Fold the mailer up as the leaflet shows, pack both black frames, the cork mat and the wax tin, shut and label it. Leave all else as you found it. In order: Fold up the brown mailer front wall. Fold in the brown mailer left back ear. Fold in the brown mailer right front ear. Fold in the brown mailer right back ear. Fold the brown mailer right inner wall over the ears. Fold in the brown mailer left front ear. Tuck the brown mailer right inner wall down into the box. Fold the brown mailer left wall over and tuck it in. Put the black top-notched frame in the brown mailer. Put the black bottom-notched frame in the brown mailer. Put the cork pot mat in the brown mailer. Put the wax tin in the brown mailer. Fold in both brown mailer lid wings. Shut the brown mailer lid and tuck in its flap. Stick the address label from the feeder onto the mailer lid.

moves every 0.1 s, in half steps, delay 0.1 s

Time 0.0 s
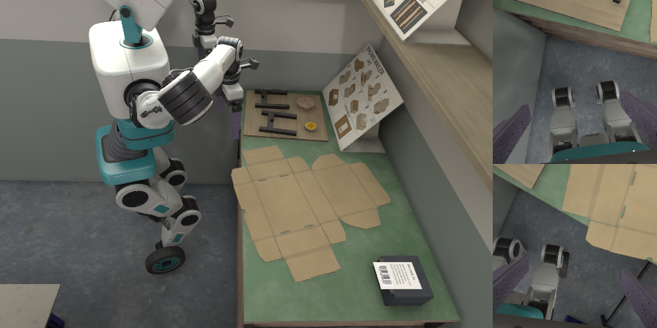C549 R495674446500600500538500407128e477594374 L473670509500600500538500407128e420573554

hold
B500500498
B500500494
B500500488
B500500482
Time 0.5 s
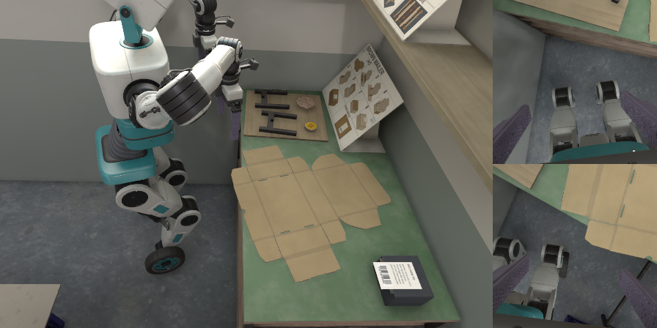C549 R495674444500600500536500407128e475594373 L474670508500600500536500407128e422573554

B500500476
B500500470
B500500464
R499500498 B500500458
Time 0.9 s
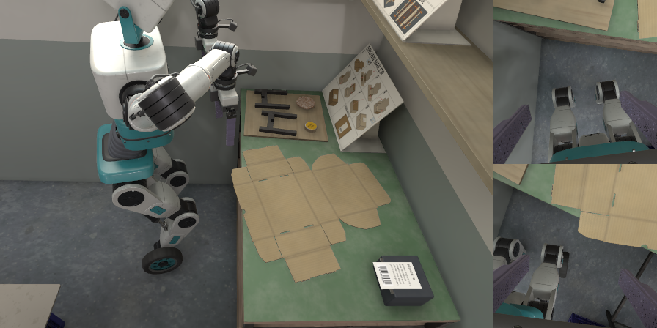C549 R492674436500600500528500404128e466594367 L477670502500600500528500404128e429573552

B500500453
L501500497 B500500449
B500500444
B500500439
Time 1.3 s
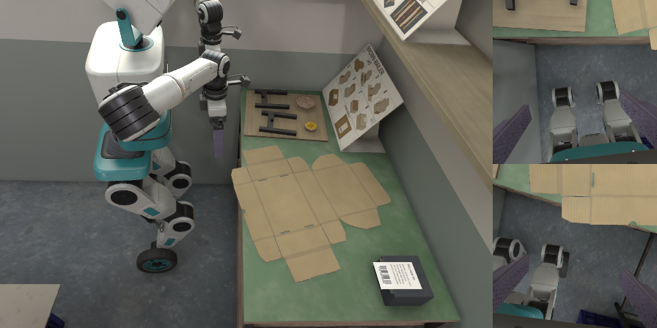C549 R485674423500600500512500401128e448595359 L480670490500600500512500401128e441573548

B500500435
B500500432
B500500428
B500500425
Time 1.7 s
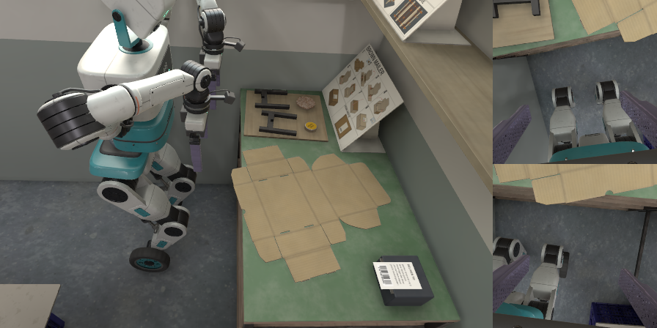C549 R473674408500600500491500400128e424595352 L482670475500600500491500400128e456573539

R499500498 B500500423
B500500421
B500500418
B500500417
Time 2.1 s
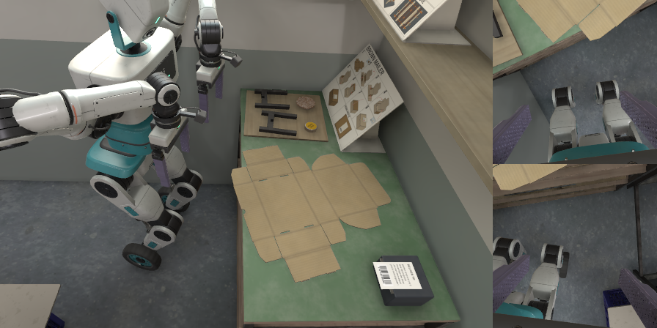C549 R455674394500600500467500405128e394595352 L481670456500600500468500405128e471573524

B500500417
B500500416
B500500416
B500500416
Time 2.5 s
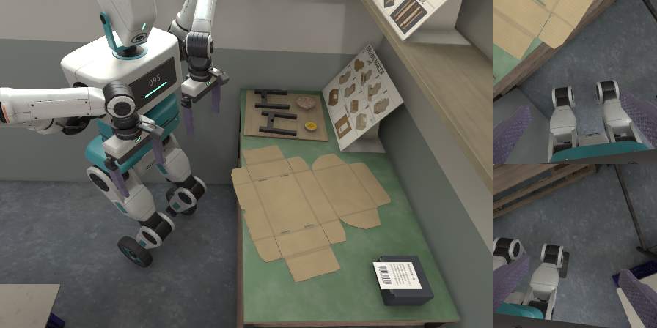C549 R433674384500600500444500417128e363595359 L474670438500600500444500417128e482573506

B500500417
B500500419
B500500421
B500500423
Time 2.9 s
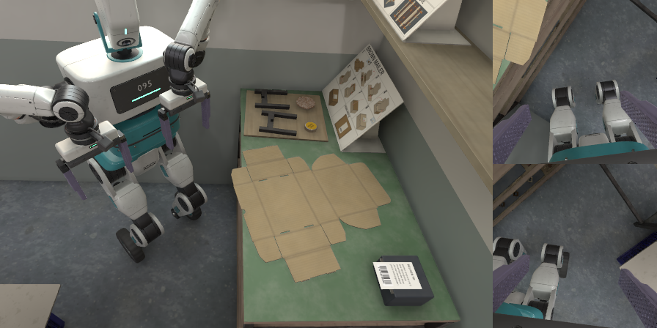C549 R410674380500600500425500434128e336595373 L463670422500600500425500433128e488573486

B500500425
B500500428
B500500432
B500500436
